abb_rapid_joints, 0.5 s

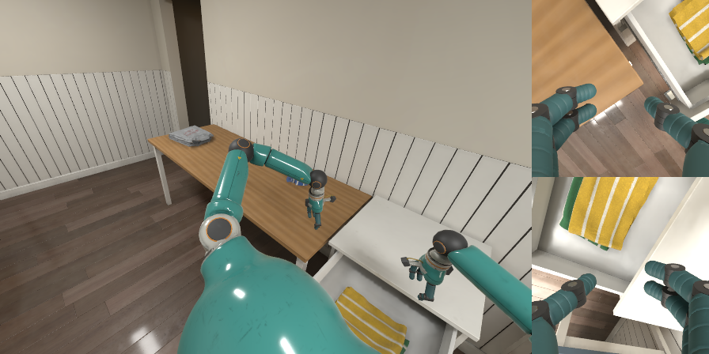R joints 83 66 -65 108 86 -88 31, 474 -213 1003, 17 -1 -99, 85 50 14, 49, tips 0 -34 145, 12 33 147, -12 32 147. L joints 112 67 -103 108 -81 66 -70, 477 202 1006, 18 -1 -98, -63 -77 -11, 49, tips 0 34 145, 12 -32 147, -12 -33 147. Torso joints 487. Base. Camera -210 -139 1666, 62 58 -52, 71 -71 5
T_ROB_R: MoveAbsJ [83.4,65.5,-64.9,107.9,86.1,-87.8,30.7], vmax, fine, tool0;
T_ROB_R: g_MoveTo 49.0;
T_ROB_R: Set_thumb [0.0,-33.6,145.4];
T_ROB_R: Set_index [11.5,32.6,146.6];
T_ROB_R: Set_middle [-11.5,32.3,146.8];
T_ROB_L: MoveAbsJ [111.9,66.8,-103.0,107.8,-80.9,65.5,-69.8], vmax, fine, tool0;
T_ROB_L: g_MoveTo 49.0;
T_ROB_L: Set_thumb [0.0,33.6,145.4];
T_ROB_L: Set_index [11.5,-32.4,146.9];
T_ROB_L: Set_middle [-11.5,-32.5,146.7];
Set_torso [486.9];
Set_base [0.0,0.0,0.0];

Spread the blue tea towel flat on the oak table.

T_ROB_R: g_MoveTo 49.3;
T_ROB_R: Set_thumb [0.0,-33.9,145.4];
T_ROB_R: Set_index [11.5,32.1,146.6];
T_ROB_R: Set_middle [-11.5,32.2,146.8];
T_ROB_L: g_MoveTo 49.3;
T_ROB_L: Set_thumb [0.0,33.9,145.5];
T_ROB_L: Set_index [11.5,-32.3,146.9];
T_ROB_L: Set_middle [-11.5,-33.5,146.7];
Set_base [-0.3,81.5,0.0];
